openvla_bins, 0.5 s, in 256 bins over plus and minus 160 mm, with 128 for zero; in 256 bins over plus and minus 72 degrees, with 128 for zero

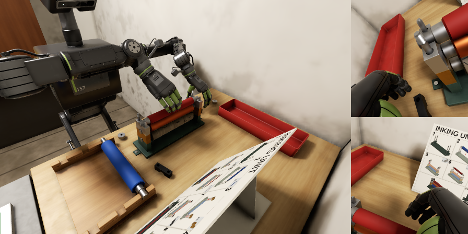R -10 -58 644, 28 57 77, 66 46 -59, 40, tips 15 21 124, 21 74 125, 4 77 125, -12 75 122, -27 78 109. L 108 -73 862, -3 80 60, -87 -31 37, 74, tips 15 -2 125, 21 -92 125, 4 -91 125, -12 -92 121, -28 -93 108. Base. Camera 1321, 3 -80 -60

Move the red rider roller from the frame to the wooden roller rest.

127 145 143 128 128 128 106 128 122 128 128 129 128 128 126 128 128 128 128 128 128 128 128 128 128 128 128 128 198 128 128 128 128 128 128 128 128 128 128 128 128 128 128 128 128 128 128
